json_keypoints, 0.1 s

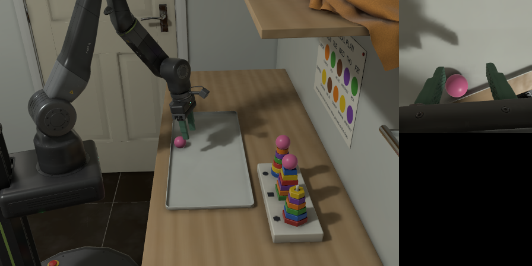R 486 16 884, 12 -10 -99, -59 -81 1, 56. Base. Camera 154 -1232 1619, 25 83 -50, 95 -30 -3
{"arm": {"points": [471.1, 27.2, 1002.6, 508.2, 46.3, 883.9, 463.7, -15.1, 884.3]}, "base": [0.0, 0.0, 0.000]}

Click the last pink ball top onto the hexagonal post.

{"arm": {"points": [452.2, 60.6, 992.1, 491.0, 79.1, 873.8, 446.0, 18.0, 873.8]}}
